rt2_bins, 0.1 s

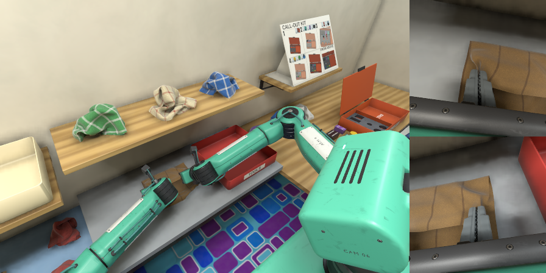R 676 -54 869, 75 -3 -66, -5 -100 0, 2. L 686 105 866, 73 -4 -68, -4 -100 0, 2. Base. Camera 65 281 1605, 64 -46 -61, -59 -81 -1

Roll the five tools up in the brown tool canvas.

0 128 128 127 128 128 128 255 128 128 128 128 128 128 213 128 128 128
